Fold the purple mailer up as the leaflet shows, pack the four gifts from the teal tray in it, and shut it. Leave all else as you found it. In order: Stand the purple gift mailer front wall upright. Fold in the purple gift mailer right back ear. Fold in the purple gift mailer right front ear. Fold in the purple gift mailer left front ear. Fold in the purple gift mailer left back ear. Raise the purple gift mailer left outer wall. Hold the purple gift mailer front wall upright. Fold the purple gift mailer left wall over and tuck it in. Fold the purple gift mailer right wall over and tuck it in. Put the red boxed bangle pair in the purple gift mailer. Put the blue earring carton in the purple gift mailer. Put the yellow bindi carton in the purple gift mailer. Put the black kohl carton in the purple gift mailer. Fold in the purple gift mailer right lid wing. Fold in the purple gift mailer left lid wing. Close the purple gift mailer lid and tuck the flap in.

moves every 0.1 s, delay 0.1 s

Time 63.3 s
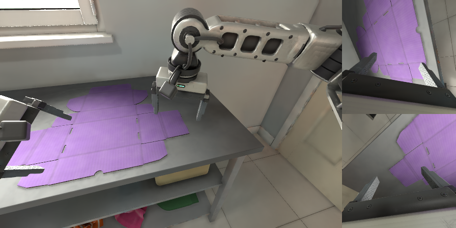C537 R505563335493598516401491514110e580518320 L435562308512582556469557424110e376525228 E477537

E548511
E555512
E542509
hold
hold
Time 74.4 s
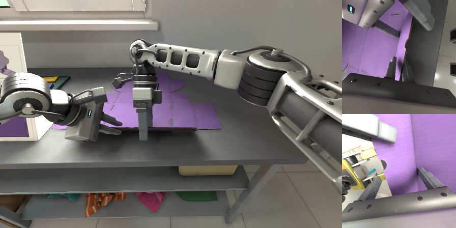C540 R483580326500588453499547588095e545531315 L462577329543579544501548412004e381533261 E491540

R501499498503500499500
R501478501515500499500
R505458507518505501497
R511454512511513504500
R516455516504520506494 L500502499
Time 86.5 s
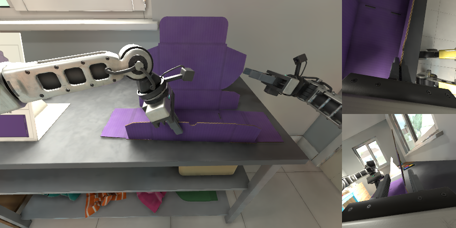C540 R565554370403483518514522597046e607556289 L507576324544590500496502400003e418530293 E491540

R513538529504508473500
R502542525504508472505
R486542518504507471500
R474535505503505474505e517494486
R475520475502499484500
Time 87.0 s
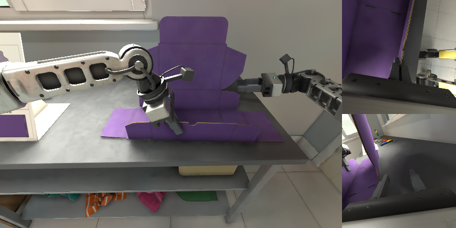C540 R562574380410530530533502594052e606551292 L507576324544590500496502400003e418530292 E491540

R481507450501495495500
R472504449500495502500
R459505464501498505493
R453502482501504504500
R453504492499509502486
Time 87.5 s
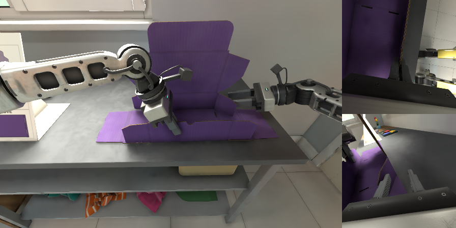C540 R547576361409530530531499595044e618549277 L506576324543590500498501400004e417530292 E491540

R464502504500511501500
R477499509500509500497
R487499507500505500500
R496499501500501501515
R508499492500496501500
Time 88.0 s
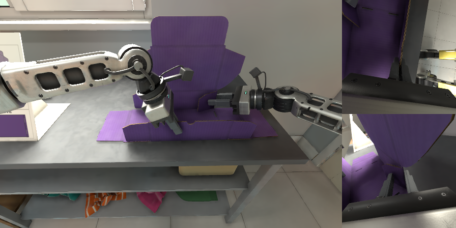C540 R536576364414530542544500590035e617550278 L506576324544590501498502400003e418530292 E491540

R520500485500491500512
R533500484500487500500
R540500482499484499483
R540501472498484494500
R537503460497485488463
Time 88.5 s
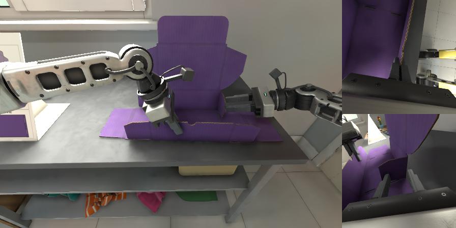C540 R553576353408533520521500598030e621547273 L507576324544590500496502400003e418530292 E491540

R534502451497487482500
R530501447497490480492
R520500444498493485500
R507500444499494493500
R486500452500496508500
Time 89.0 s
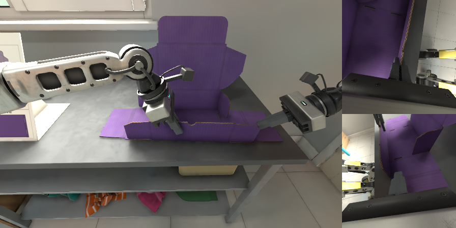C540 R565577325418557504504500600000e628529254 L507576324544590500496502400003e418530292 E491540

R470500469500499520500
R475500507500500519500
R485498542500499512500
R479498547500497506500e488537543
R470499536500496502500
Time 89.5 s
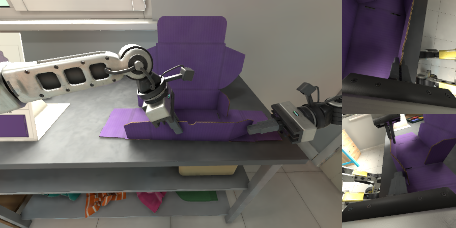C540 R553577330406534501501501600000e626538263 L507576324544590500497502400003e418530292 E491540

R478499519500497500500
R492500506
hold
hold
hold
R482500498500495500500
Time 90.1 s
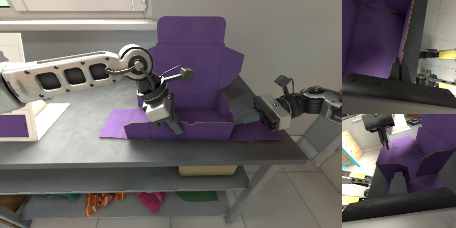C540 R547576335406534498498501600000e623542270 L507576324544590500497502400003e418530292 E491540

R465500494500490500500
R462501483500491500500
R469501475501495500500
R482500481500497500500
R498500496500500500500
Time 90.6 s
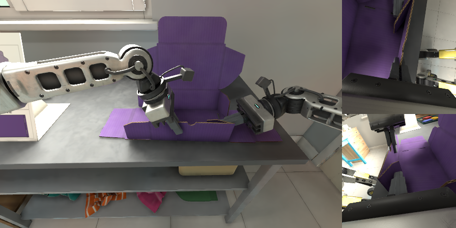C540 R532577328407535487486500599000e620545274 L507576324544590500496502400003e418530292 E491540

R520501516500504500500
R540502532500508500500
R551499530500510500500
R550494519501511499510
R534486514509506492507 L501500501499498500500
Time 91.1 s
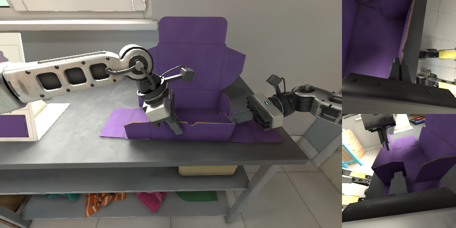C540 R549576338406535499499500600000e623543270 L507576324544590500496502400003e418530292 E491540

R516481515518498485500 L503500503499496500500
R507478516521494481505 L504501504500495500500
R506479516521494480509 L505501504500495500500
R502479517523492480500 L505500504500495500500
R498481517523490479505 L504500504499495500500
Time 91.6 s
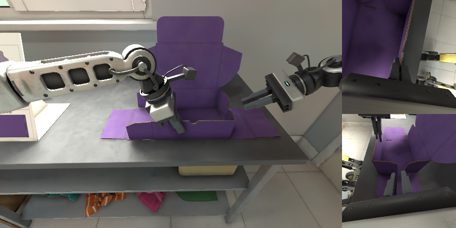C540 R557566346420559511489468594013e622538272 L509576326544590503503502400003e420529293 E491540

R496481518523489479500 L504500504499495500500
R496482518523488479505e491492518 L504500503500495500500
R494485517523486479500 L505500504500495500500
R491488516523485479505 L505501504499496500500
R489491515522484478500 L504501504499496500500
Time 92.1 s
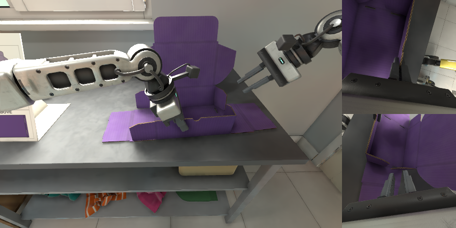C540 R554556356444579526450443566028e617535282 L511576328543590507513502401003e422529294 E491540

R489491514522483478503 L504500504500496500500
R490496509521483478500 L503500502500497500500
R490502505519485478503
R489505502518485478500
R490505501518485477500
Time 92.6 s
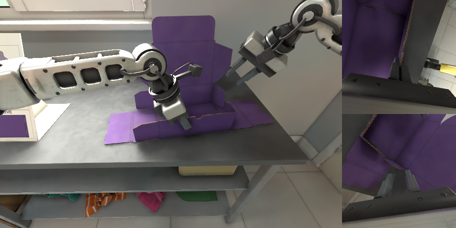C540 R548554361468584545414455523034e613534288 L513576329543590509517502402003e424528294 E491540

R494508501516485478500
R497512501513485479500
R498515500512485479500
R498513500511486481503
R499508500506492488500
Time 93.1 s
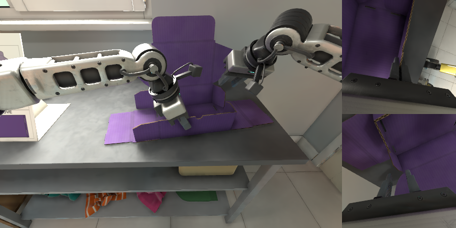C540 R546560361486578561401493487034e612535289 L513576329543590509517502402003e424528294 E491540

R500503500502497496500
hold
hold
hold
hold
R499523500506502501503
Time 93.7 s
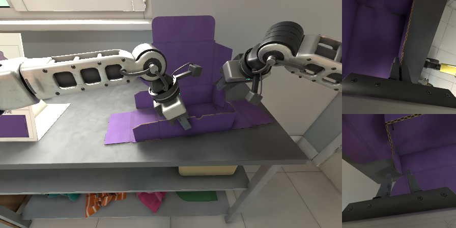C540 R545561361488577563402500482037e612535289 L513576329543590509517502402003e424528294 E491540

R498544499512502502500
R499539498511500502500
R499522498507500502500
R499510499503500501500
R500503500500500500460
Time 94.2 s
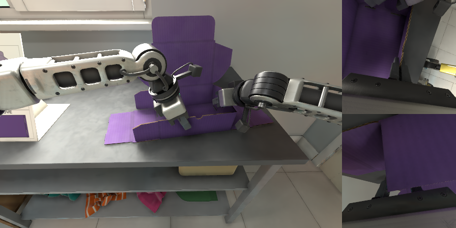C540 R545577361487566574401500483040e615542284 L513576329543590509517502402003e424528294 E491540

hold
R500499501500500500500
hold
R501500500
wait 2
R501508498490500498506e497495506
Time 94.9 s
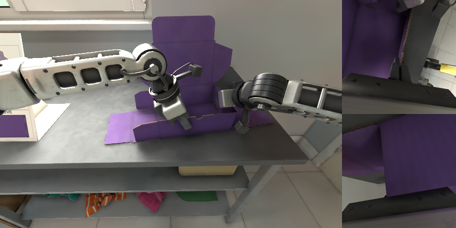C540 R545577361487566574401500483003e614542285 L513576329543590509517502401003e424528294 E491540

R501516495479500497500
R501522494474500496500
R501522495476500496506
R501518497484500497500
R501514498491501498500
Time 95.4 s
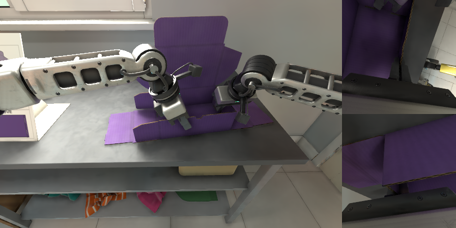C540 R545584358492588546402500483003e609540292 L513576329543590509517502402003e424528294 E491540

hold
R501509499
hold
hold
R500508499499500500490 L500500500500499500521
hold
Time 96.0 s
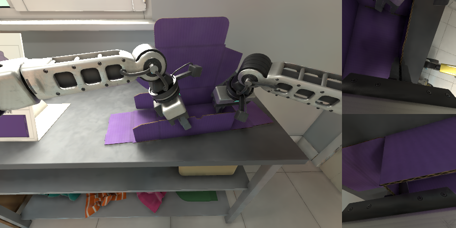C540 R545585358492590544401500483003e608540293 L513576329543590509518502402004e424528295 E491540

hold
hold
L497493500
L491481499
L486470499500500497500
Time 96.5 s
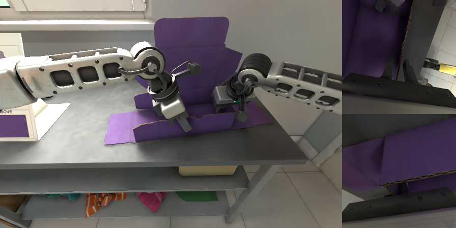C540 R545585358492590544401500483003e608540293 L511572329543590510518502402024e422526294 E491540

L485465501501501491500
L478469499502501485496
L466479492503500481500
L460494485503500479490
L461509479503501479500
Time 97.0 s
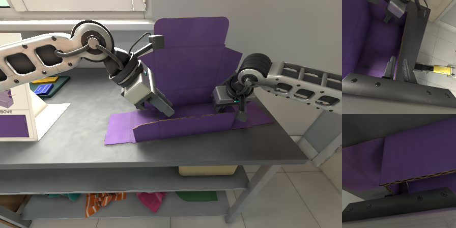C540 R545585358492590544401500483003e608540293 L496559325566574513518501402009e399532281 E491540

L465521476502501480491
L468528476502501480500e462535445
L476532482502500481500e474532451
L486533493502500483500e489530467
L494525515502501487500e504529491
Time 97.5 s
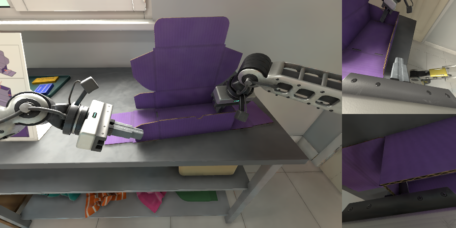C540 R545585358492590544401500483003e608540293 L481574315588544516518500402000e381551256 E491540

L497512543502501490500e518525516
L507503554501502494500
L522500547501504498500
L534500531500507500500
L539500515500509500500
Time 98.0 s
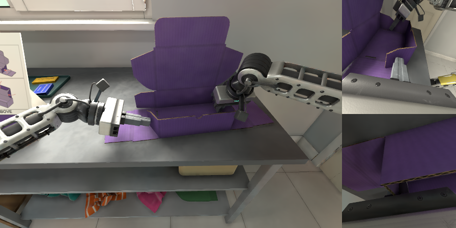C540 R545584358493590544401500484003e608540293 L488576337593534509510500401000e397560272 E491540

L540500498500509500500
L538501483500506500500
L527500481500503500500
L513500490
L492501505500499500500
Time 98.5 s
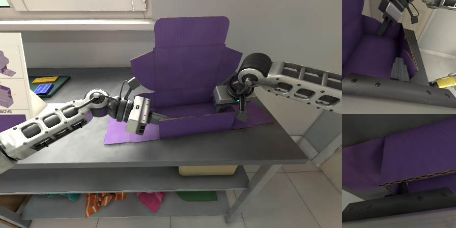C540 R545584358492590543402500482003e608540293 L504576332594534500500500400000e404561278 E491540

L467502521500495500500
L449500525500490500500
L444496516500488500500
L446498517499489506500
L449503530497491516500
